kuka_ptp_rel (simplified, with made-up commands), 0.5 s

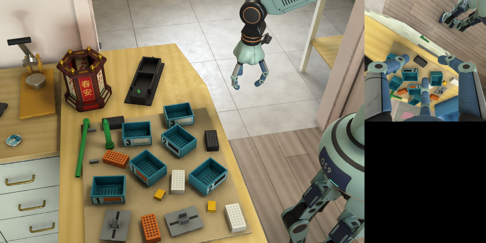R joints 43 9 114 4 55 -128, 305 -274 249, 0 0 -100, 12 99 0, 65, tips 0 -45 147, 33 19 147, -33 19 147. Torso joints 316. Base. Camera 857 580 1046, -26 -66 -70, -93 36 1

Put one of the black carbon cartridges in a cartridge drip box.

PTP_REL {A1 -3.07, A2 9.84, A3 -3.03, A4 -0.45, A5 -6.68, A6 6.49}
GRIP(56.5)
SET_thumb({thumb_x 0.0, thumb_y 2.9, thumb_z 0.1})
SET_index({index_x -0.1, index_y -0.4, index_z 0.0})
SET_middle({middle_x 0.1, middle_y 0.3, middle_z 0.0})
